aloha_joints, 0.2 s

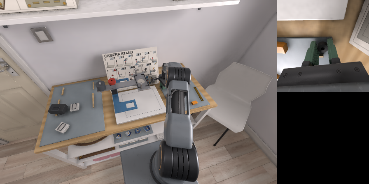R joints 22 64 64 0 53 -122, 602 -221 22, 0 0 -100, 98 18 0, 23. Torso joints 494. Base. Head -15 50. Camera 14 147 738, 62 -17 -77, -26 -97 0
[0.389, 1.110, 1.112, 0.003, 0.923, -2.138, 0.25, 0.494, 0.000, 0.000, 0.000, -0.261, 0.872]

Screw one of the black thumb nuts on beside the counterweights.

[0.389, 1.104, 1.114, 0.003, 0.927, -2.138, 0.01, 0.494, 0.000, 0.000, 0.000, -0.260, 0.872]
